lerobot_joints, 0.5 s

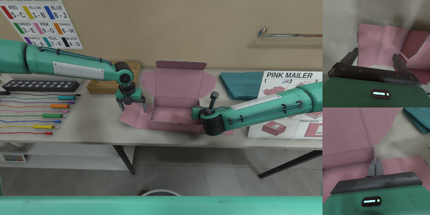R joints 101 44 -125 135 18 -83 114, 554 -197 56, 84 -8 -53, -9 -100 0, 2. L joints 113 33 -122 109 104 -65 61, 543 142 56, 0 -3 -100, -10 -99 3, 105. Torso joints 520. Base. Head 0 47. Camera 132 1 511, 68 0 -73, 0 -100 0
{"right_j1.pos": 101.0, "right_j2.pos": 43.9, "right_j3.pos": -124.8, "right_j4.pos": 134.8, "right_j5.pos": 17.8, "right_j6.pos": -82.7, "right_j7.pos": 114.5, "right_grip.pos": 2, "left_j1.pos": 113.2, "left_j2.pos": 33.4, "left_j3.pos": -121.8, "left_j4.pos": 108.7, "left_j5.pos": 104.1, "left_j6.pos": -65.2, "left_j7.pos": 61.2, "left_grip.pos": 96, "t1.pos": 519.9, "forward.pos": 0.0, "left.pos": 0.0, "turn_left.pos": 0.0, "pan.pos": 0.0, "tilt.pos": 47.0}

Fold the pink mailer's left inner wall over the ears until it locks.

{"right_j1.pos": 100.5, "right_j2.pos": 43.9, "right_j3.pos": -125.2, "right_j4.pos": 134.1, "right_j5.pos": 17.9, "right_j6.pos": -81.7, "right_j7.pos": 114.3, "right_grip.pos": 0, "left_j1.pos": 114.8, "left_j2.pos": 30.6, "left_j3.pos": -119.3, "left_j4.pos": 107.9, "left_j5.pos": 107.1, "left_j6.pos": -66.8, "left_j7.pos": 62.7, "left_grip.pos": 95, "t1.pos": 517.7, "forward.pos": 0.0, "left.pos": 0.0, "turn_left.pos": 0.0, "pan.pos": 0.0, "tilt.pos": 47.0}
